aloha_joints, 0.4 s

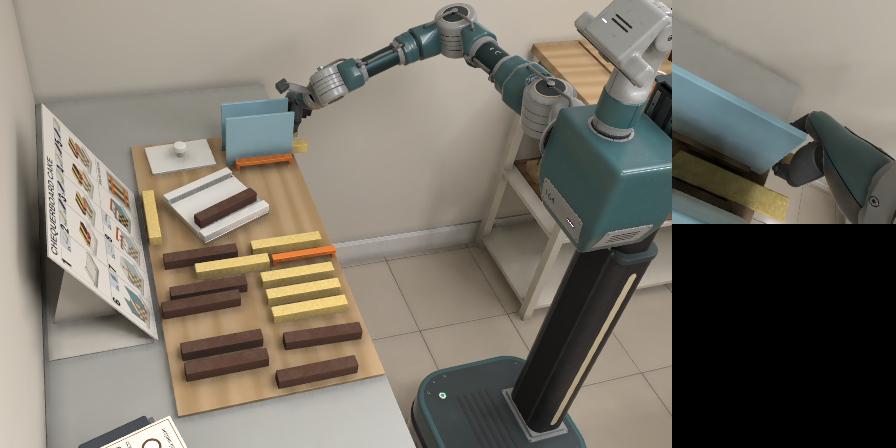R joints 78 86 -97 92 46 -70 116, 459 -602 34, 22 -1 -98, -1 -100 1, 17, tips 15 29 124, 24 60 126, 7 62 124, -10 42 57, -21 41 51. Torso joints 639. Base. Camera 907 832 1128, -29 -67 -68, -95 31 10
[1.363, 1.508, -1.697, 1.609, 0.811, -1.218, 2.022, 0.17, 0.015, 0.029, 0.124, 0.024, 0.060, 0.126, 0.007, 0.062, 0.124, -0.010, 0.042, 0.057, -0.021, 0.041, 0.051, 0.639, 0.000, 0.000, 0.000]

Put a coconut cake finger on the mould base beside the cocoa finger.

[1.418, 1.544, -1.622, 1.653, 0.843, -1.318, 1.936, 0.02, 0.016, 0.038, 0.122, 0.023, 0.055, 0.124, 0.006, 0.059, 0.123, -0.010, 0.043, 0.056, -0.021, 0.041, 0.051, 0.639, 0.000, 0.000, 0.000]
